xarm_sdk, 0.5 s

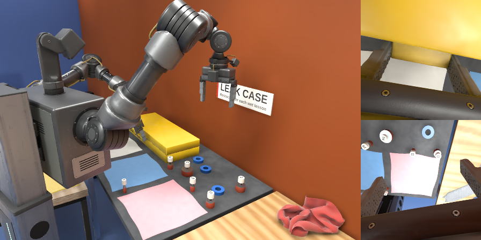R 433 -422 1180, 0 0 -100, 0 -100 0, 110. L 538 110 856, 29 -11 -95, -34 -94 0, 80. Base. Camera -350 -877 1427, 74 59 -34, 63 -78 1
right.set_servo_cartesian([432.9, -422.5, 1179.6, -179.9, 0.0, 0.0])
right.set_gripper_position(850)
left.set_servo_cartesian([538.1, 109.6, 855.8, 179.8, -18.1, -19.7])
left.set_gripper_position(617)
base.move(0.0, 0.0, 0.0)

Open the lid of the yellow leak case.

right.set_servo_cartesian([433.0, -422.1, 1179.7, -180.0, 0.0, 0.0])
left.set_servo_cartesian([541.7, 108.7, 887.9, 179.8, -18.0, -19.7])
left.set_gripper_position(571)
